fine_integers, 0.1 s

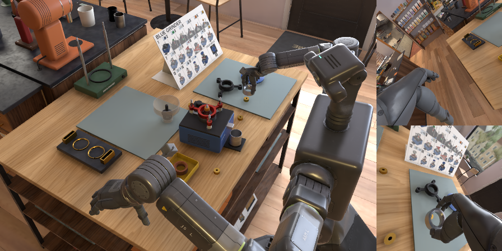R 397 -482 111, 0 0 -100, 70 -71 0, 50, tips 15 15 124, 24 79 125, 7 80 125, -10 41 57, -22 41 52. L 397 486 409, 0 0 -100, -100 0 0, 96, tips 15 12 123, 21 -106 124, 4 -106 125, -13 -107 122, -28 -104 102. Base. Camera 27 858 1142, 34 -65 -68, -90 -44 -2
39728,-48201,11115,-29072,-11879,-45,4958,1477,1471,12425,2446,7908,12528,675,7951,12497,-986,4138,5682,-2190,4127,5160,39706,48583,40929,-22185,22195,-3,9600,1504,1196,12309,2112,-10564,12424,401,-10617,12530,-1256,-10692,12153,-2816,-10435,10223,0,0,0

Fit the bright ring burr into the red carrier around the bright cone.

41264,-43703,14199,-28435,-13340,-62,3500,1713,4391,11719,2276,6397,12257,633,6421,12104,-987,4231,5587,-2173,4176,5107,39697,48589,40927,-22195,22208,-12,9600,1503,1195,12310,2112,-10563,12425,401,-10616,12531,-1257,-10692,12153,-2817,-10435,10224,-2,-2,0
